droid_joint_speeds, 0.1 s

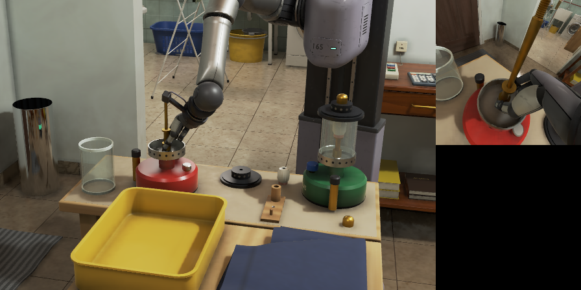R joints 110 9 15 74 120 73 21, 524 -273 121, 34 -41 -84, -87 -48 -12, 7, tips 14 24 104, 17 50 105, 5 38 53, -9 36 47. Torso joints 823. Base. Camera 1799 522 720, -83 -42 -37, -46 89 2

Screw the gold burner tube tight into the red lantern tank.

[0.04, 0.01, -0.01, 0.09, -0.08, -0.07, -0.05, 0.91, -0.014, -0.052, 0.010, 0.004, 0.056, 0.015, 0.000, 0.000, 0.000, 0.000, 0.000, 0.000, 0.000, 0.000, 0.000, 0.00]
